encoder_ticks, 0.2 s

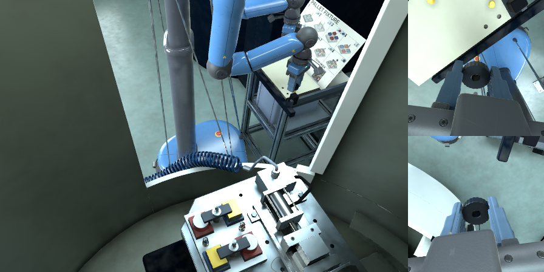R joints -4 -13 127 -1 -113 -128, 341 -198 378, 2 -1 -100, 74 68 1, 35. L joints -27 -4 118 0 -112 0, 367 68 377, 3 -2 -100, -46 -89 0, 37. Torso joints 806. Base. Camera -68 -1152 1252, 3 63 -78, 100 -5 0
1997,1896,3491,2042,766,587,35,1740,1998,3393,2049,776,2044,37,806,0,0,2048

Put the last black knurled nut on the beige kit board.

1942,1925,3444,2041,783,671,25,1770,1995,3375,2052,797,1967,25,806,0,0,2048
